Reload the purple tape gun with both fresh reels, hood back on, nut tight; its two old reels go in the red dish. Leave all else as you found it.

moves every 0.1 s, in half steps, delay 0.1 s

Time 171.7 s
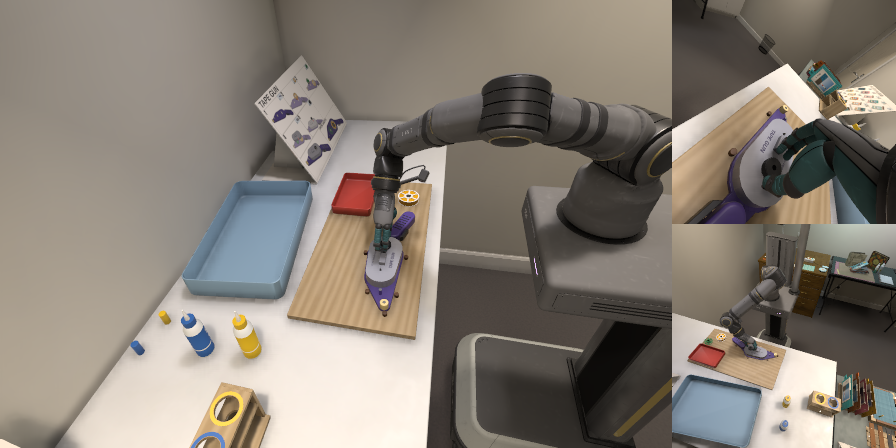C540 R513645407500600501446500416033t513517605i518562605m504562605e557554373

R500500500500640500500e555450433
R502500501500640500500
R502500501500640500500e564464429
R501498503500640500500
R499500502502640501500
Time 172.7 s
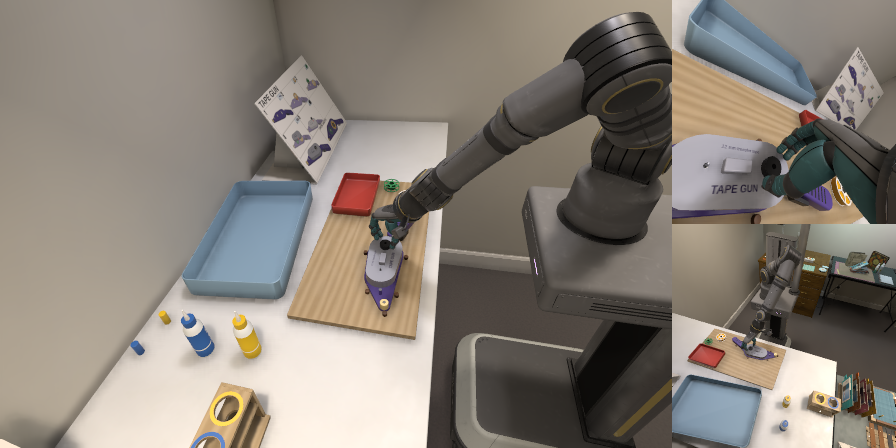C540 R513645408499600500454499589033t513517605i518562605m504562605e572539362

R499500497499638497500e446548525
R499500497498638499500
R498500499498640499500
R497500501498640499500
R497500501498640499500
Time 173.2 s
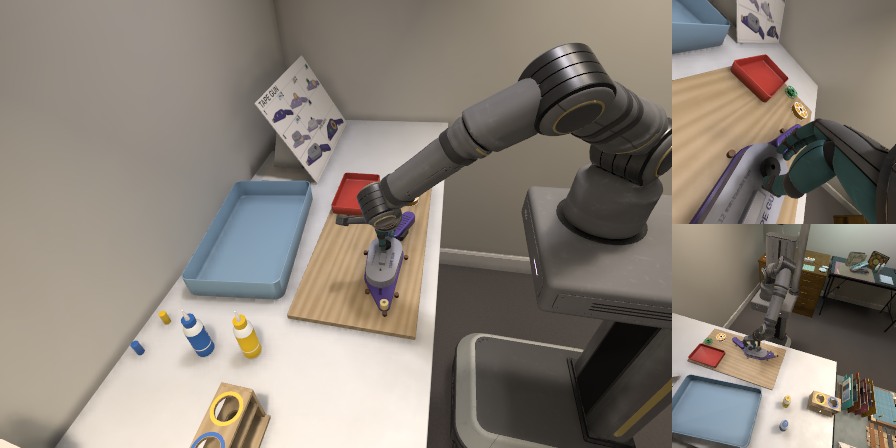C540 R513645408499600500554500584033t513517605i518562605m504562605e560552368

R496500503498638499500
R498502504500638500500
R497506505500630500500
R497512505500616500500
R497514505497586501500
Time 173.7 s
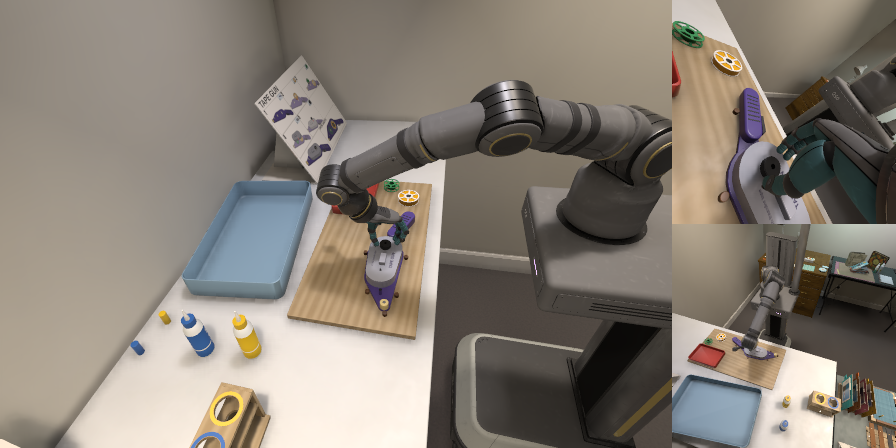C540 R513645407500600501600500498033t513517605i518562605m504562605e552563382

R498510504497548501500
hold
R498502504500504500500
hold
hold
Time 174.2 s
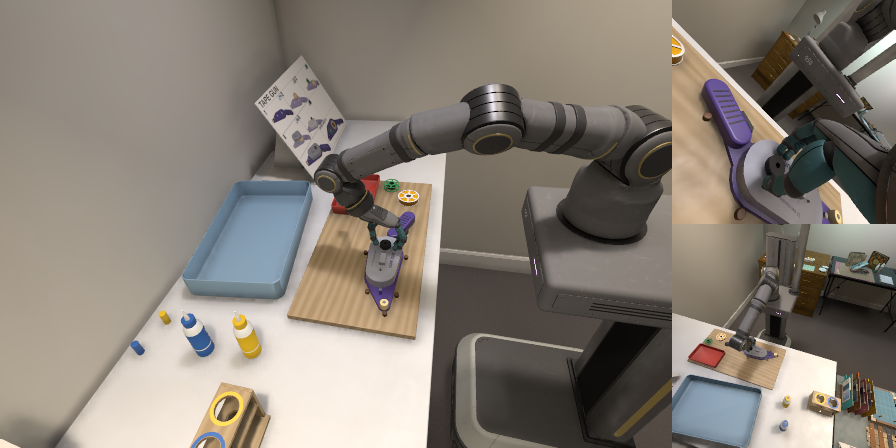C540 R513647408500600500595500469033t513517605i518562605m504562605e551565386

Rt500505500i500497500m500497500
Rt500507500i500495500m500495500
Ri500495500
Ri500495500m500495500
R502498501t500505498i500498499m500499499
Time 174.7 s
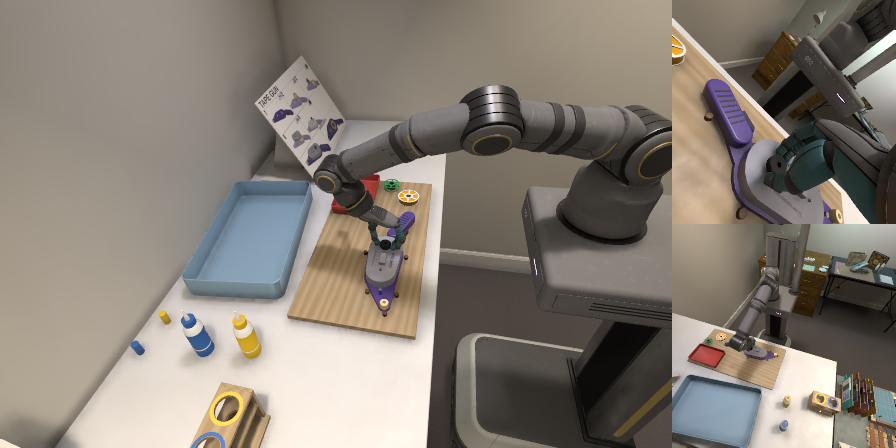C540 R513647408500600500595500469023t513522605i518557605m504558605e551565386

Rt501511497i500495498m500498499
hold
Rt501512497i499494499m500497499
Rt501513496i499493498
hold
Rt501514496i500491498m500495499
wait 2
R502498501500472500500i499492498
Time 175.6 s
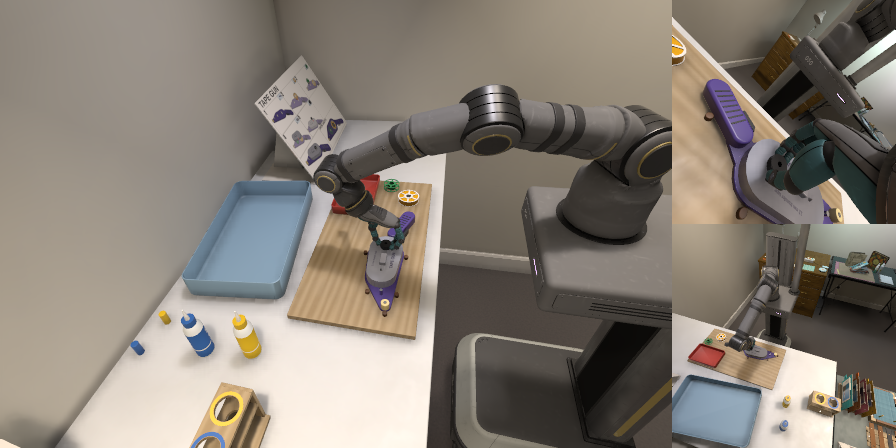C540 R513647408500600500595500469019t513524604i518555605m504556605e551565386

R500498500500442500500t501512497i499493498m500497499
R499498502500406500500t500511497i499494498
R499498502500382500500i500494498
R499498502500366500500t500510497m500498499
R500498500500358500500i500495499
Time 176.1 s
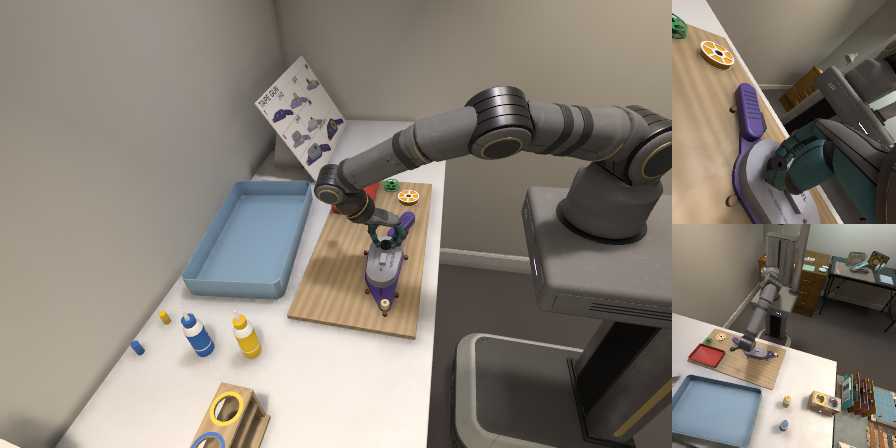C540 R513647408500600500597500524019t513524604i518556605m503556605e554561376

R500498500500358500500
R500498500500358500500t502512497i500494499m500497499
R500498500500358500500t502513497i500493498
R500498500503358499500
R500498500502358501500t501512497i499494498
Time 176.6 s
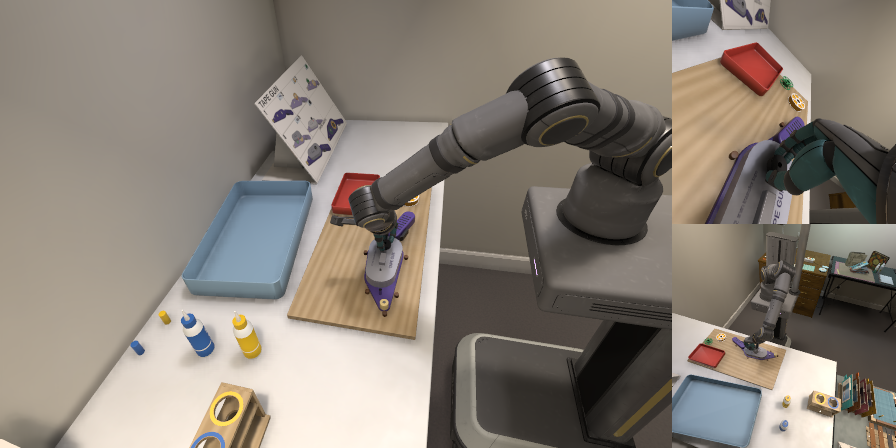C540 R512647408500600500517500599019t513523605i518555605m503556605e565547364

R500498500500358500500
R500498500500358500500t501511497i500496499
R503500499500358500500t501510497i500497499m501498499
R503500499498360499500m501499499
R503500499498360499500
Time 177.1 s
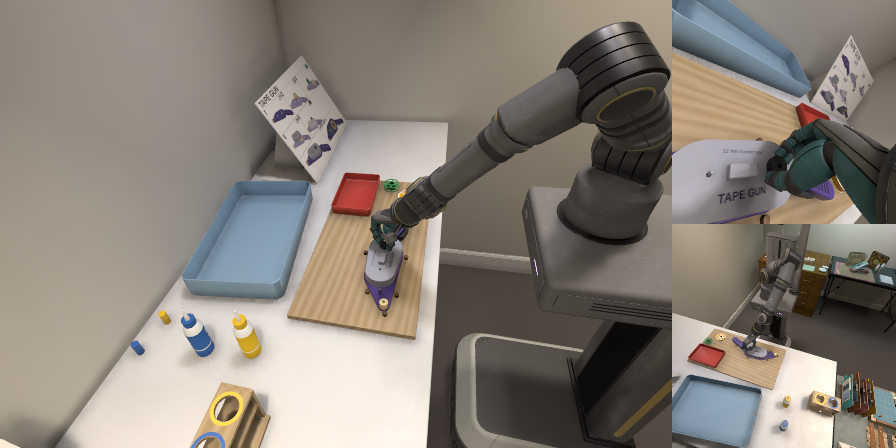C540 R512647407500600501430499571020t513523604i518555605m504555605e573542357

R503498499498360499500t501513497i500495499m500498500e459546502
R502498501499358502500t501516496i500492498m500496499
R502498501499358502500t501517495i500491498m500495499e436544558
R501498503497358501500t502515495
R501498503498360499500t502514496i499494498m500496499e440554573
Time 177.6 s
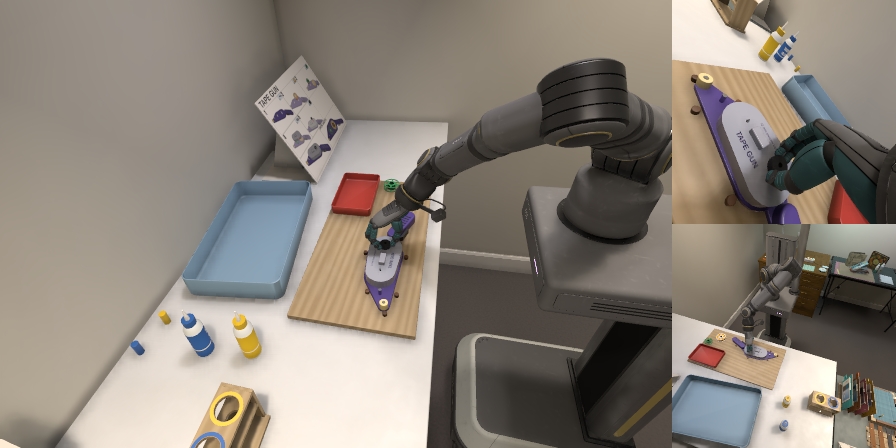C540 R513647407500600501403500475019t512524604i518554605m504556605e562551363

R501498503498360499500t502512497i499495499m500497499
R500498504498358499500t501510497i499496499m500498499
R502498505498358499500t500509498i500496499e462560559
R502500505498358499500i500496499m500499499
R500500504498360499500t499508498
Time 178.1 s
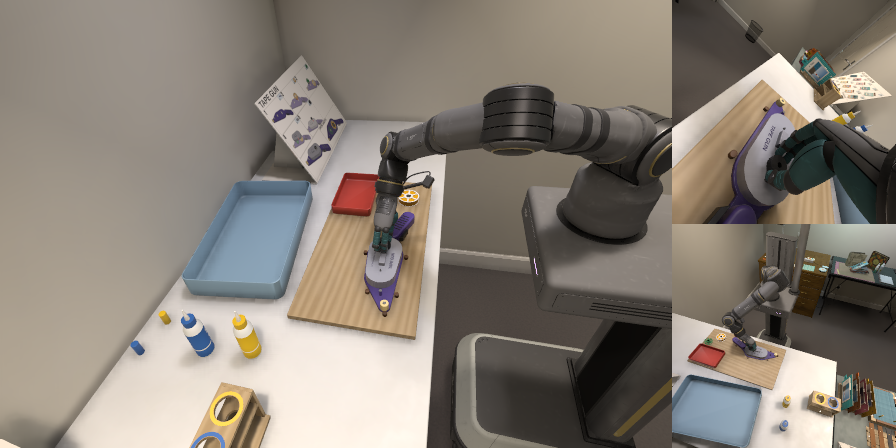C540 R513647407499600501474501404020t513523605i518555605m503556605e553563376

R500498504498360499500t500508498i500496499
R500498504500360500500e486554511
R498498504500360500500
R498498504501360498500t501510497i500494498m500496499
R499500502501360498500
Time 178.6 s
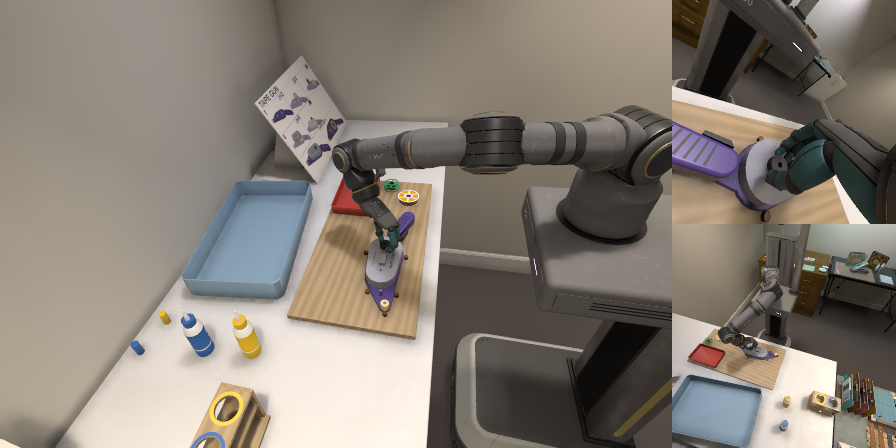C540 R513647408499600500571501429020t513524604i518556605m503557605e550574378

R499498502500360500500t501511497
R497498501500360500500t501512497i499493498m501496499
R497498501500360500500t501513496i499492498m501495499e533498400
R497498501500360500500
R500498500500360500500
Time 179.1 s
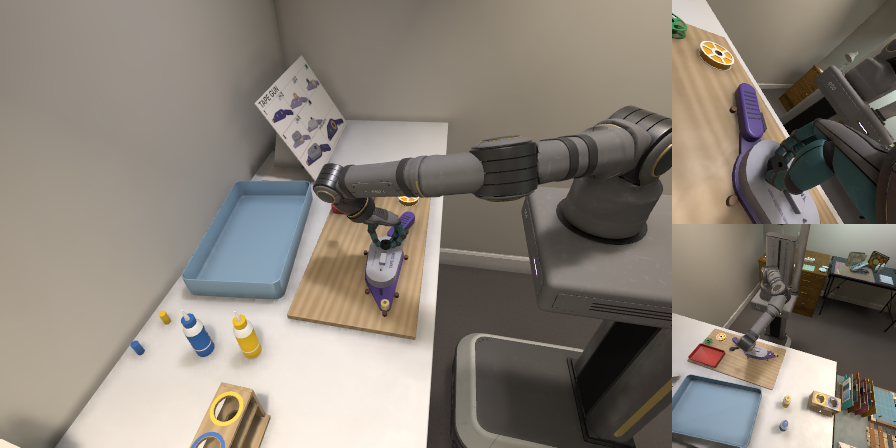C540 R513647408500600500597501525019t513524604i518555605m504556605e555575361

R500498500502358501500t501512497e571474388
R500498500502358501500i500493498e578474396
R500498500502358501500t501511497m500496498e582468411
R501498498502360501500e578456431
R502498501502360501500t501510498i499494499m500496499
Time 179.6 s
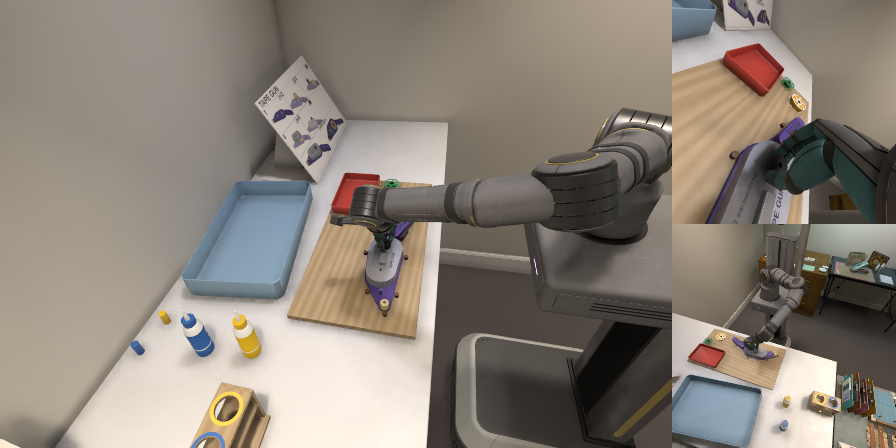C540 R512647407500600499516501599019t512524604i518555605m504556605e570568341

R504498502502362501500
R505500503502376501500t501511497
R504498500502398501500t501510498i500495499m500497499
R503492499501434503500t500508498i500497499m500498499
R500486500t500506498i500497499m500499499
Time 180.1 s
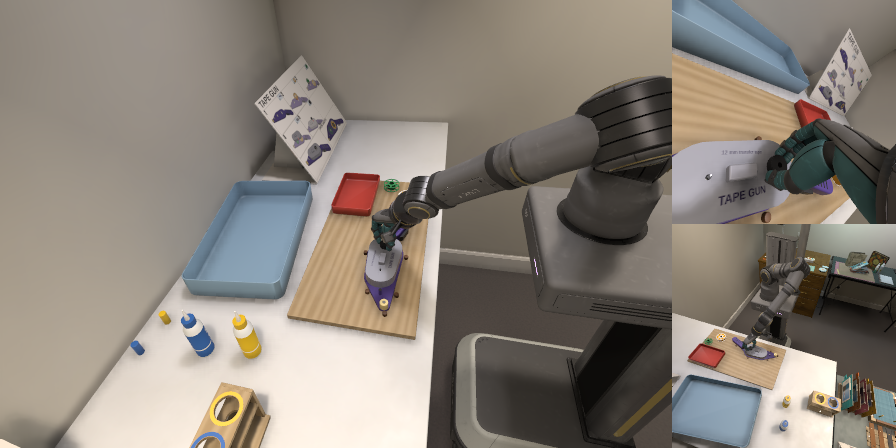C540 R513647407501600500440500580019t513524605i518555605m503556605e574544354

R500488500499488502500t500505499i500498499
Rt500504499
R499498502t500508498i499495499m500497499
Rt501511497i499493498m500496499
Rt501512497
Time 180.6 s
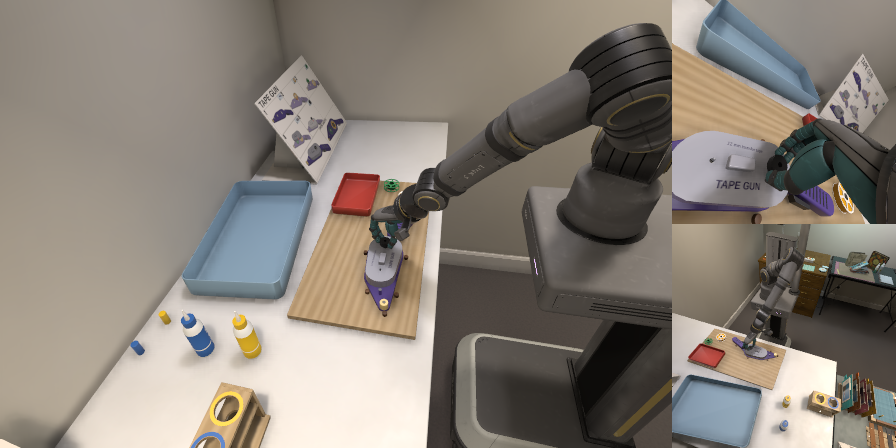C540 R513645407500600500433500574020t512524604i518556605m503557605e574541357

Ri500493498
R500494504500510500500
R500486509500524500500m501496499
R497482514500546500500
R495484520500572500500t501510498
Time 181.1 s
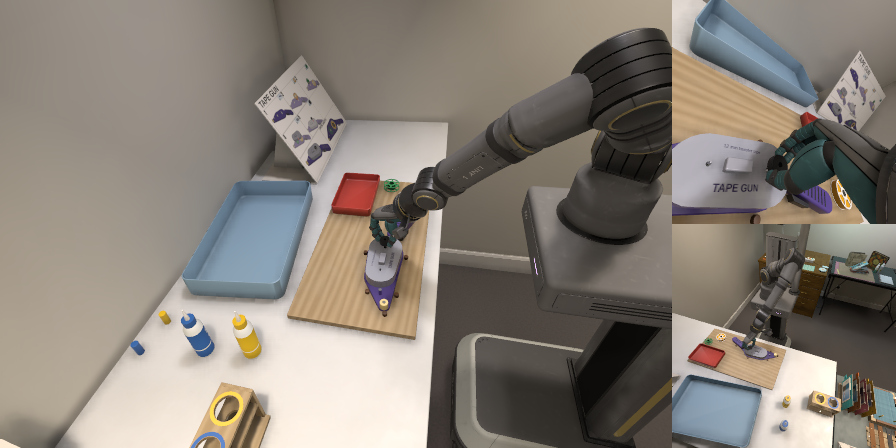C540 R513644408500600500439500579019t513524604i518555605m504557605e575545351

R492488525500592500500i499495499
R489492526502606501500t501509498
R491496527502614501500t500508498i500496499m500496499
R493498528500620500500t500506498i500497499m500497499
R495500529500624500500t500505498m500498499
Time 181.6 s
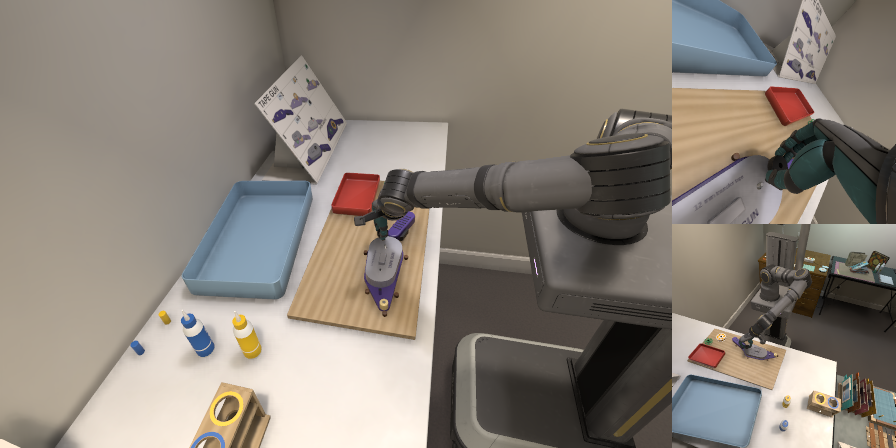C540 R511642413499600500506500600019t513524605i518555605m504557605e569569342

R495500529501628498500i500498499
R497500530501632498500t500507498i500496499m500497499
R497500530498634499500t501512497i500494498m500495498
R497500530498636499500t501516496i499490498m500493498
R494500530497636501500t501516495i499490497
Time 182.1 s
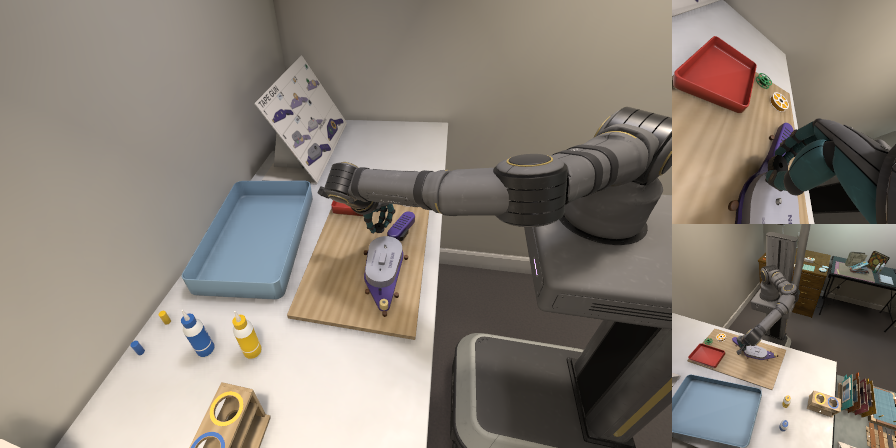C540 R509642418499600501585500552019t513524604i518555605m504557605e553579366

R494498530497638501500
R494498530497636501500t501514496i500492498m500494498
R495498529497636501500t501512497i500494498m500495498
R495500529497634501500t501511497
R493502528496632503500t500510498i500495499
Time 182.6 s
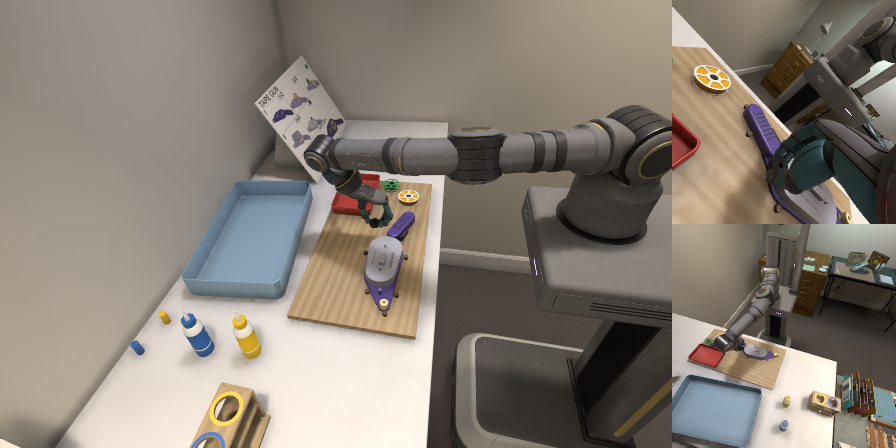C540 R508643424500600502590500456019t513524604i518555605m503556605e549582395

R492508525496630503500t500509498m501496499e510472543
R495514520498628504500e504458515
R496518513499624502500t500508498i499496499m500497499
R499522506499616502500t500507498i499497499m500497499
R499524502500610500500t500505498i499498499m500498499
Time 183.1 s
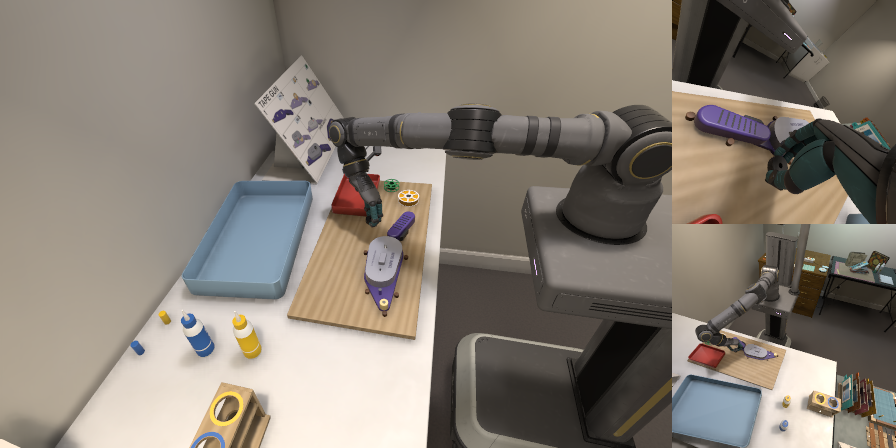C540 R507646429500600500516500401019t513524605i518555605m504557605e550574399

R502528501500596500500t500505499
R502532501500574500500t500506499m500497499
R502534501500546500500t500510498i500495499m500495499
R499534502500524500500t501513496i500493498m500495498
R500526500
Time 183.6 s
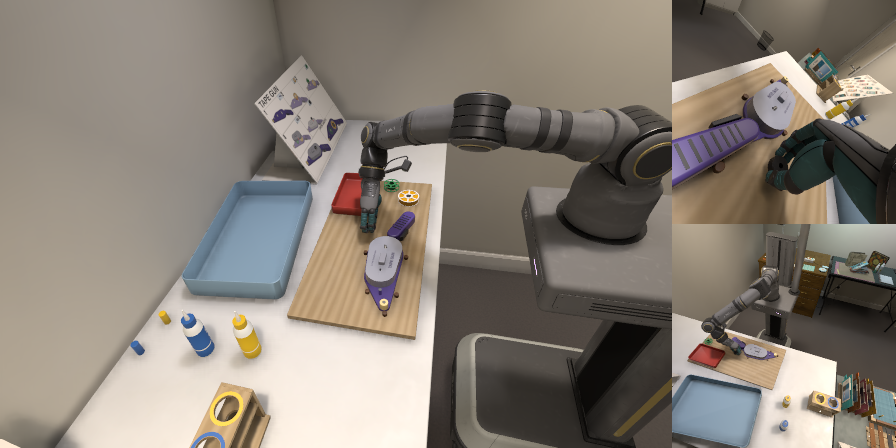C540 R507652429500600500459500409019t513524605i517555605m503557605e550570395

Rt500511497
Rt500510498i500494499
Rt500511497
hold
Rt500510498m501495499
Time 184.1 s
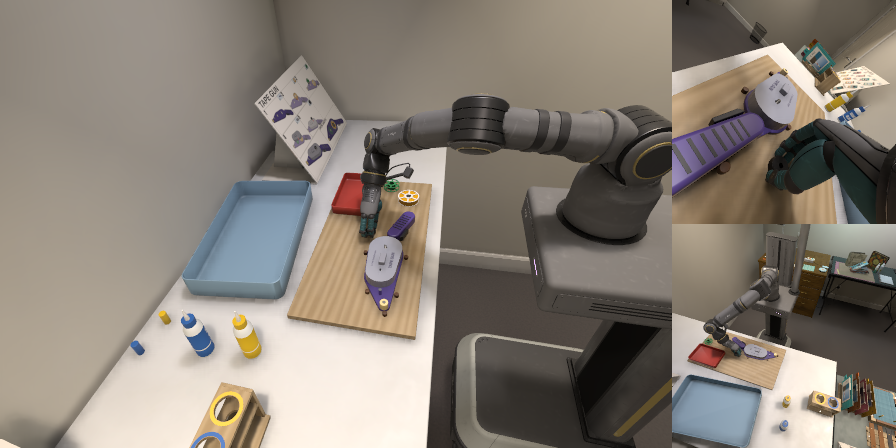C540 R507655429500600500457500410019t512524605i518555605m503557605e550571395

Rt500507498i500496499m501497499
Rt500502500i500499500m500499500
R499500502500498500500t500499500i500501500m499500500
Rt500499500i500501500m499501500
Rt500499500i500502500m500502500
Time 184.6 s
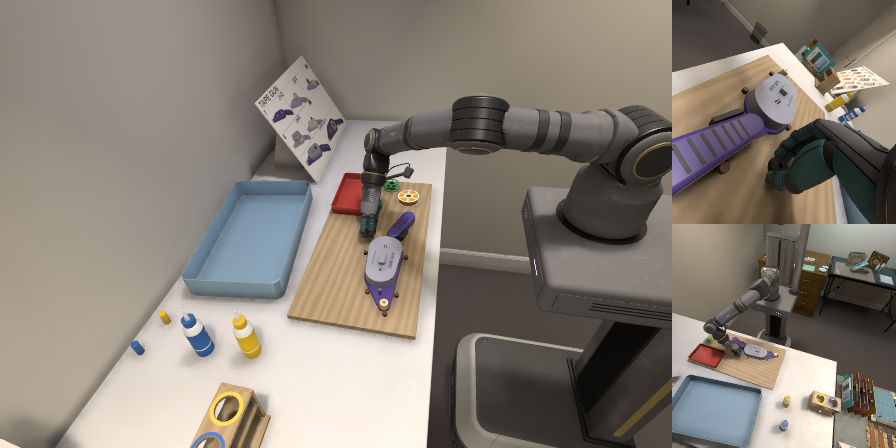C540 R507655429500600500458500409021t512523605i518556605m503557605e550571395

Rt500498500i500503500m500503500
R502496501t500494500i500505500m500505500
R502476501500504500500t500493500
R500454500500510500500m500501500
R500440496500534500500t500499500e509450469
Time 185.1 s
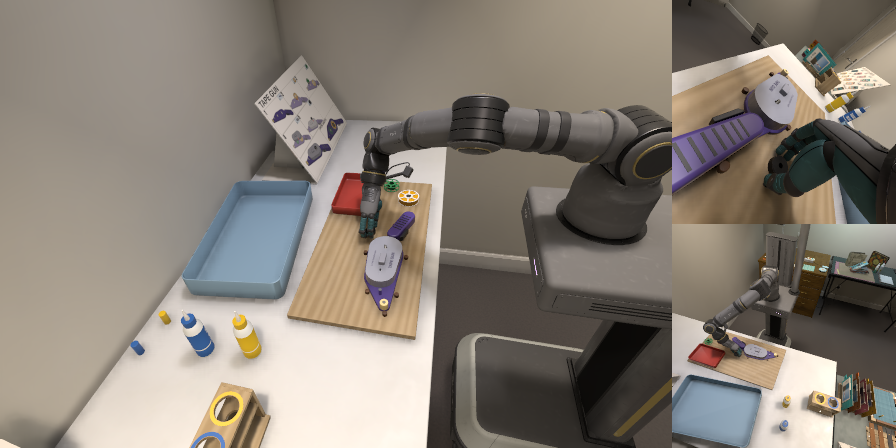C540 R507653429500600500457500410032t512517605i518561605m503563605e551569394

R501438489500558500500e514438449
R504448469500580500500e524426420
R507462441499590502500e536422400
R507478417499596502500e551424382
R512490403500598500500e567430377
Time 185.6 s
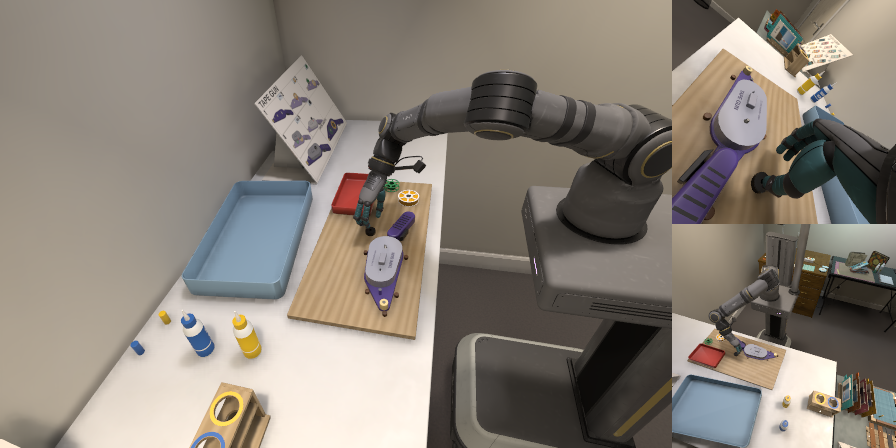C540 R507642422499600500419500441032t513517605i518561605m503562605e557554377

R513498397498600499500e581438380
R514500400498598499500e590446390
R515500411501592498500e589456410
R511500427501580498500e576464435
R507500454500554500500
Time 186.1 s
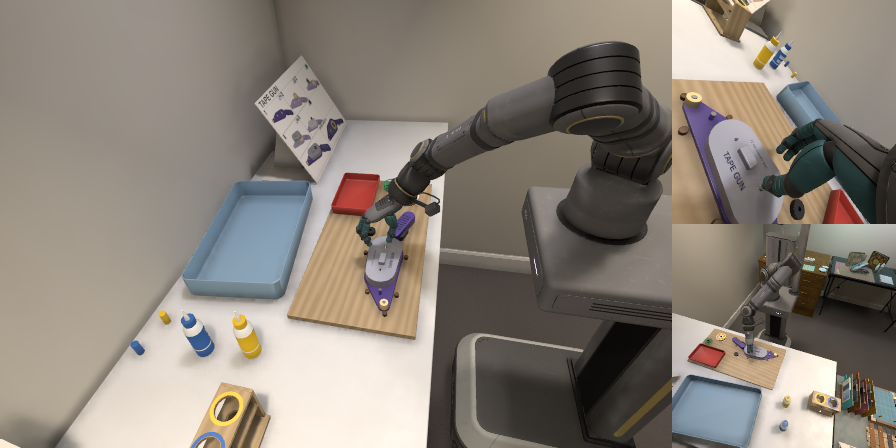C540 R510641401500600500400500509032t513517605i518561605m503562605e574542355

R503500479500528500500
hold
hold
hold
hold
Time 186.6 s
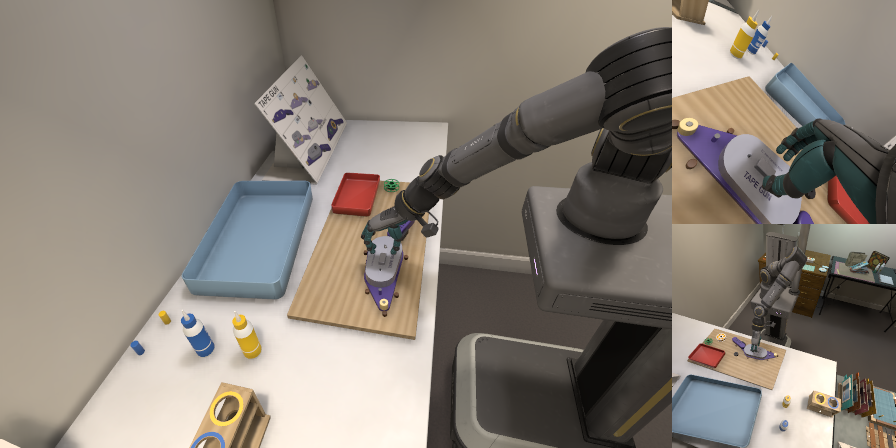C540 R510642397500600500404500526032t513517605i518561605m503562605e577541353

hold
hold
R497500501
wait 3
R498506504500502500500t500504500i500497500m500497500
R498516504t500506500i500494500m500495500
R498530504m500495500
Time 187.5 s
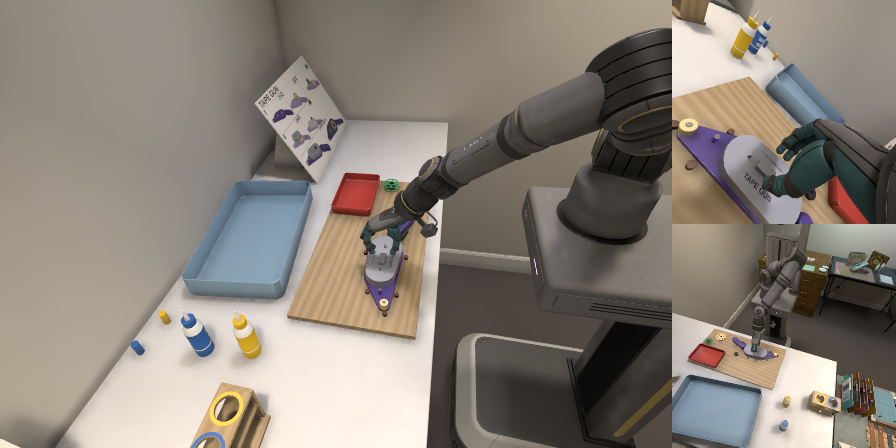C540 R510642397500600500404500527029t513519605i518560605m503560605e576542353

R500538504t500504499i500498499m500499500
R501530503t501510497i499494498m500497499
R501516503t500501500i500499500m500499500
Rt500498501i500501501
Rt499495501
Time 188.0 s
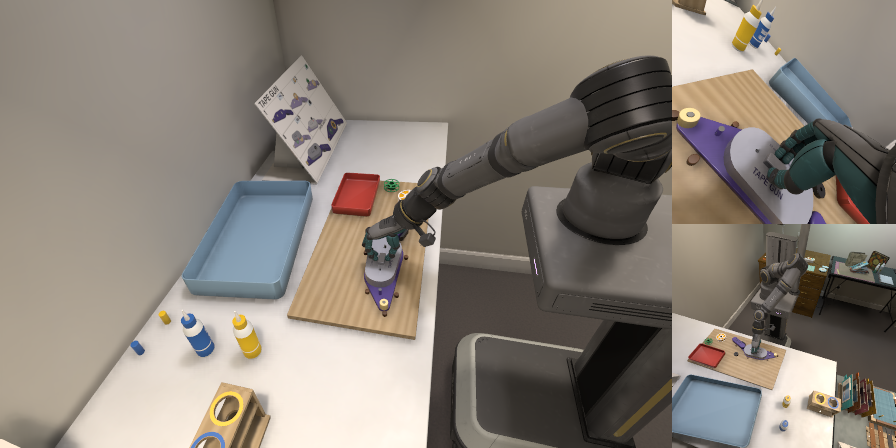C540 R510648397500600500404500527016t513526604i518554605m503556605e573547351

Rt500498500
hold
Rt500505500i500495500m500495500
hold
Ri500494500m500495500
Rt500504500i500495500m500495500
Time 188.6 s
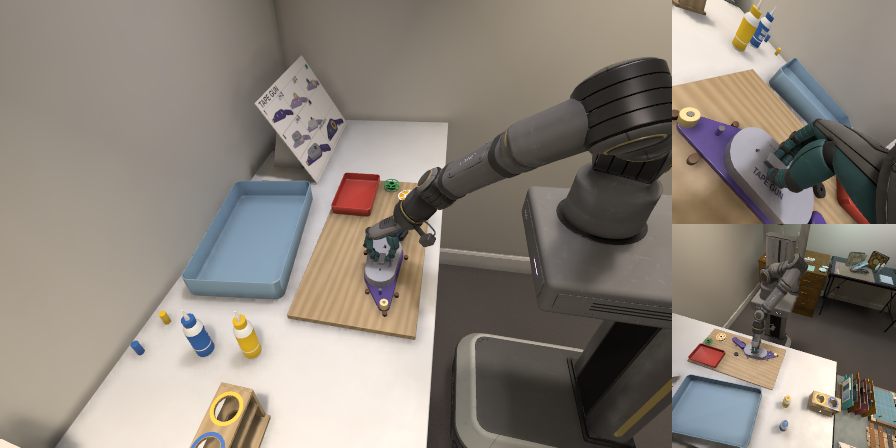C540 R510648397500600500404500527012t513527605i518551606m503552605e573547351

Rt500503499i500497499m500499499
Rt501508498i500495498m501499499
Rt501513495i499492496m501497498
Rt501513495i499492497
Rt501513495i499491497m500495498
hold
Rt502513496
hold
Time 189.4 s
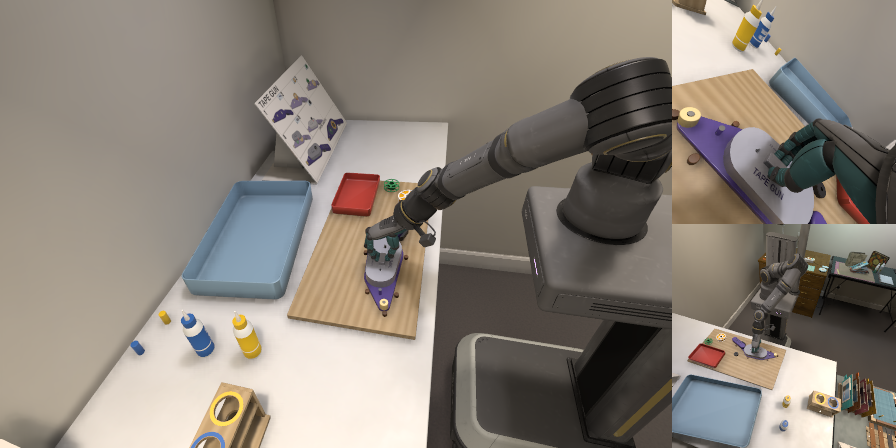C540 R510648397500600500404500527009t513528604i517550605m504550605e573547351

hold
R499488502
R499474502
R499458502e522462515
R499454502
R499464502
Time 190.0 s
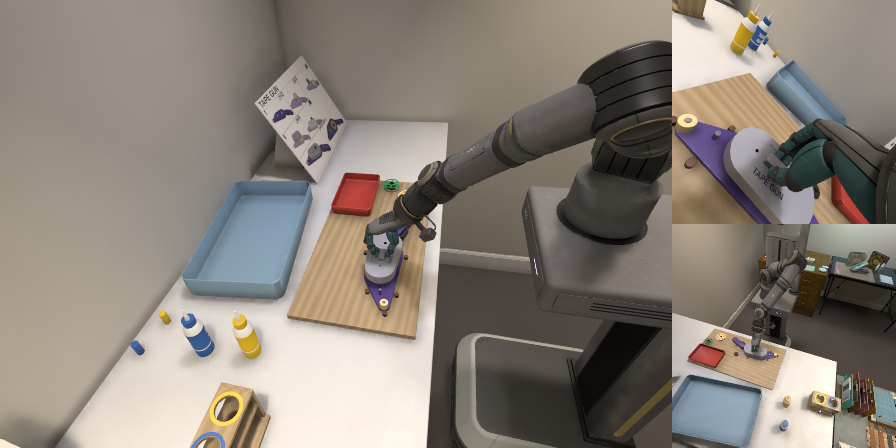C540 R510641397500600500404500527009t513528604i517550605m504550605e576542353

hold
hold
hold
hold
R473498509
R445496517
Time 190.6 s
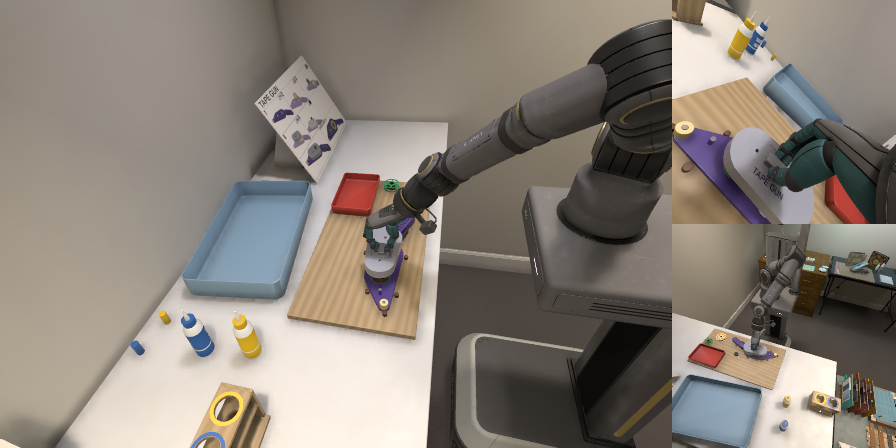C540 R510640397500600500404500527009t513528604i517550605m504550605e577540355

R409496527e451520541
R388496532499500502500e441532542
R391502531e439544537
R409512527498498504500
R442534518
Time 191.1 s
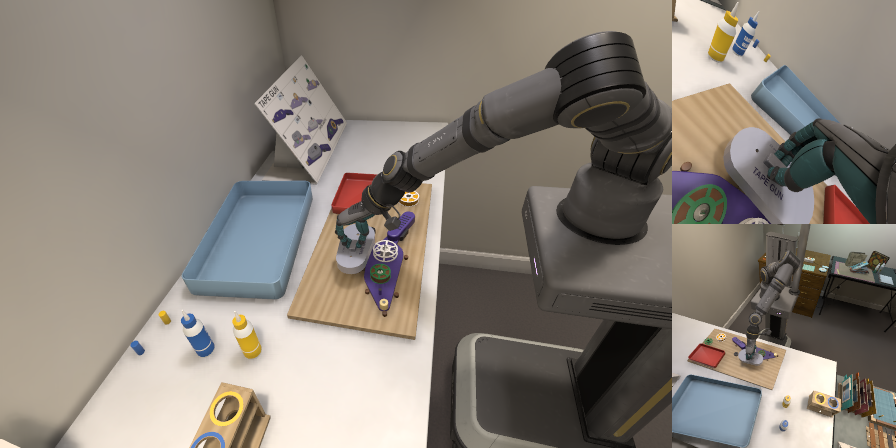C540 R490640403500600500404500527009t513528604i517550605m504550605e566546363

R471550510
R489552504
R499542502501498503500
R500524500
hold
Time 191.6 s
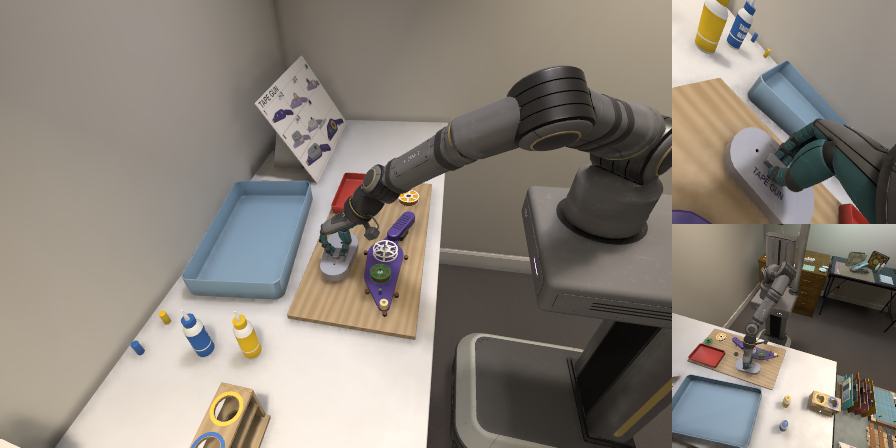C540 R485649404498600499403499526009t513528604i517550605m504550605e560554365

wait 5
R502500501
hold
hold
hold
Rt500510497i500493498m500497499
Rt500503499i500498499m500499500
Rt500499500i500501500m500501500
Rt500499500i500501500m500501500
Rt500498500i500502500m500502500
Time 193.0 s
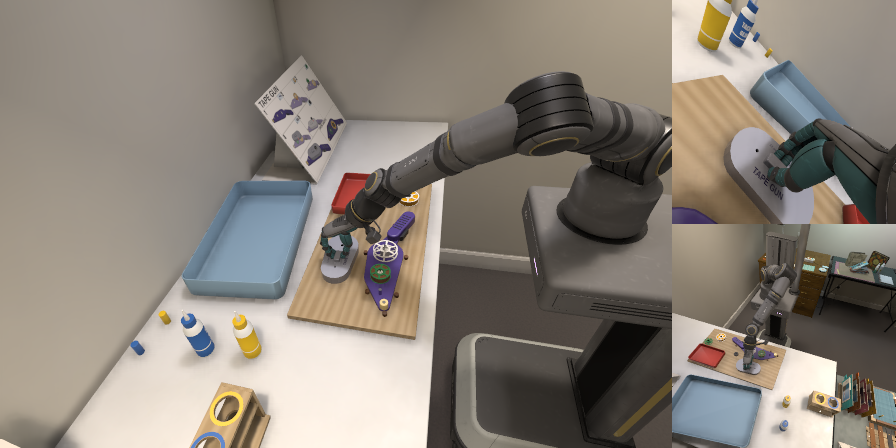C540 R485650404498600499403498525012t513527604i518552606m503552605e560554364

R500498500t500497500i500502500m500503500
R502480501t500494500i500507500m500506500
R510462503t500487500i500512500m500511500
R539458506t500484500i500515500m500514500e529458494
R572466508t500483500i500517500m500515500e538454485
R606482512499500497500t500482500i500517500m500518500e544458475
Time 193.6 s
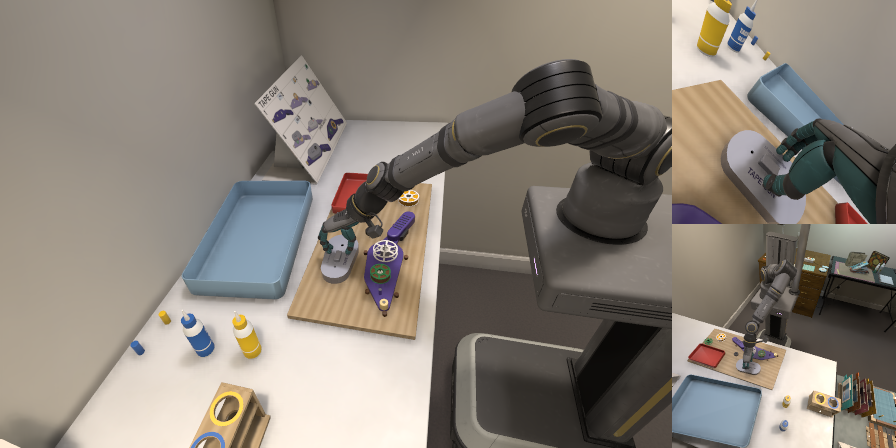C540 R488645405498600500403498525041t513512604i518566606m503566605e565548363

R623492513500500496500i500513500e544464470
R615504514
R595510511
R558510509m500501500
hold
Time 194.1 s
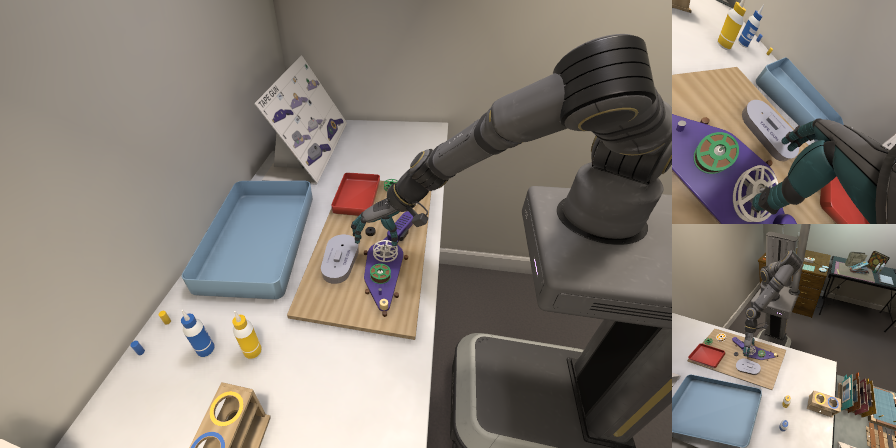C540 R511644407499600500403499525072t513497604i518582606m503581605e571543358

hold
hold
hold
R501506503t500502501i500499500
R501516503t500506501m500499500
R501528503t500502500m500498500
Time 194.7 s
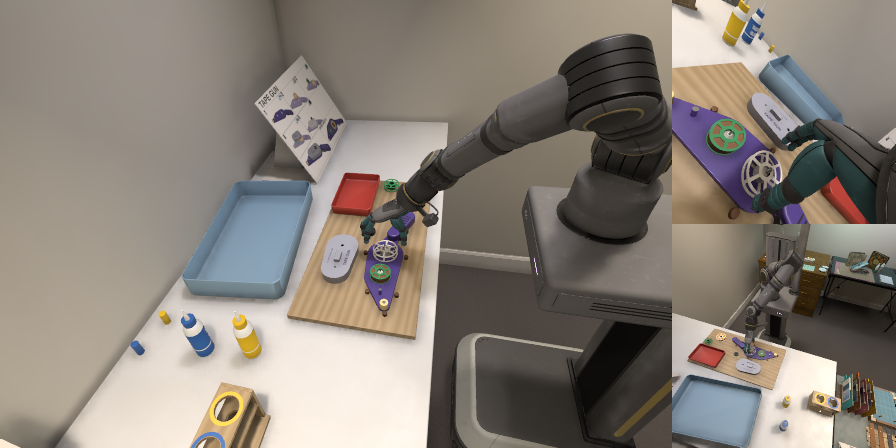C540 R513645407499600500403500525071t513498605i518581606m503581605e571544358

R499536502t500501500m500499500
R499540502t500505501i500496501m500497500e478542485
R501536503t500499500i500499500m500500499
R501524503t500504500i500499500m500499500
R501512503t500508500i500496500m500498500
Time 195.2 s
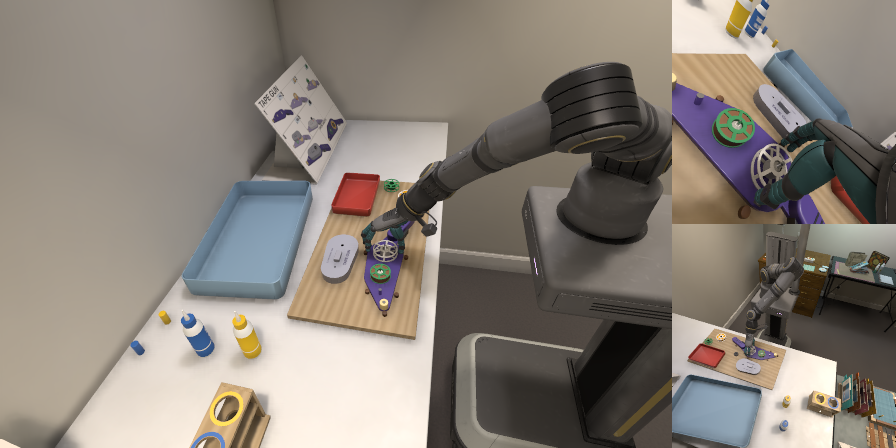C540 R513652407500600500403500525064t513502605i518579606m503579605e567551356

Rt500513500i500493501m500496500
Rt500496499i500503499m500501500
Rt500492499i500504499m500502500
Rt500489499
Rt500502499i500497499m500495500
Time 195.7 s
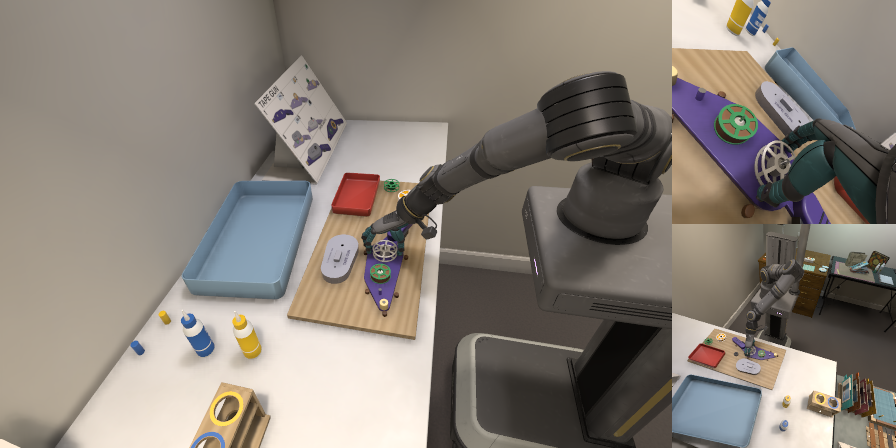C540 R513653407500600500403500525064t513502605i518579606m503578605e567552355

Rt500505500i500496500
Ri500495500
Rt500505500i500494500m500495500
hold
Rt500504500i500498500m500499500
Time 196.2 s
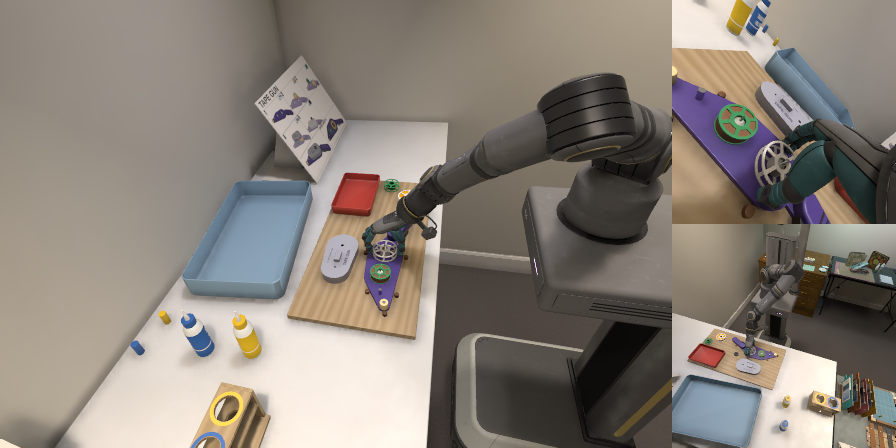C540 R513653407499600500403499525054t513506604i518572605m503573605e567552355

Rt500509500i500496500m500497500
Rt501513499i500493500m500496500
hold
Rt500509499m500497500
Rt500506500i500496500
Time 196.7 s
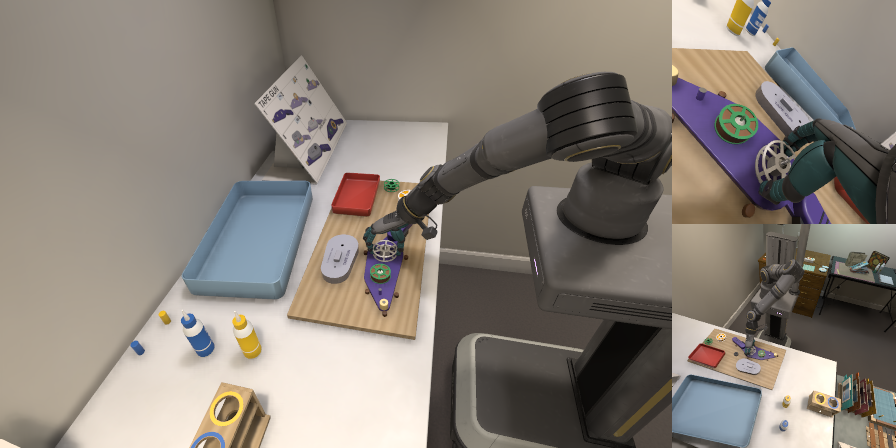C540 R513653407499600500403499525046t513511604i518570605m503570605e567552355

Rt500504500i500497500m500498500
Rt500503500i500498500
Rt500502500i500499500m500499500
R499498502
R499480502t499502500
R498460504501502498500t499501500i500499500
R497442512501510498500t500501500i499500500
R492440525500520500500e529444528
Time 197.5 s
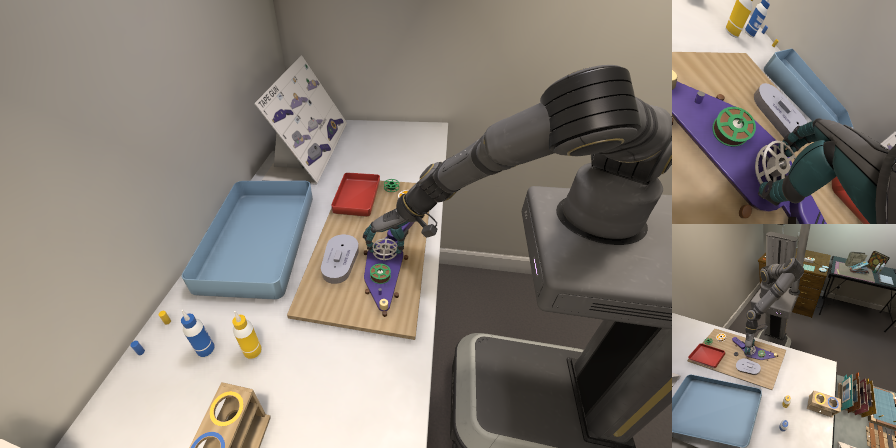C540 R513649408500600500403500526048t512509604i518570605m503569605e569546357

R483452558500530500500e508462542
R472468593500536500500i500499500e483484556
R465482621500540500500e465500572
R462492633500542500500e457512579
R462496637500544500500e457520583
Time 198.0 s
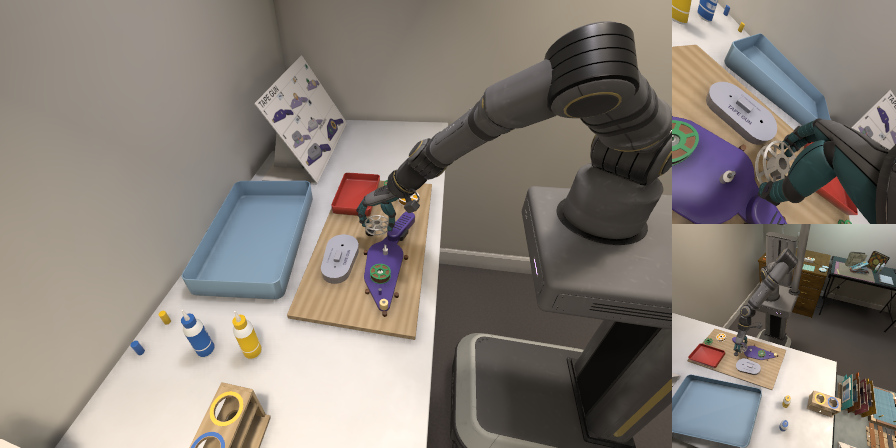C540 R508641424500600500412500548048t513509604i517570605m503569605e566542370

R461498639502546501500e456532576
R460502636502544501500e452554557
R462508626502542501500
R472522598502540501500
R482532565502536501500
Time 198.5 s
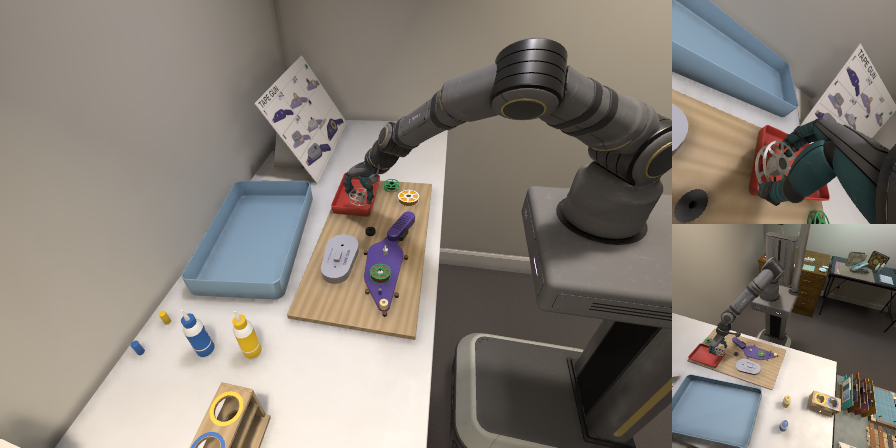C540 R500642452501600500432501573048t513509604i517570605m503569605e556554381

R490528533502524501500
hold
hold
hold
hold
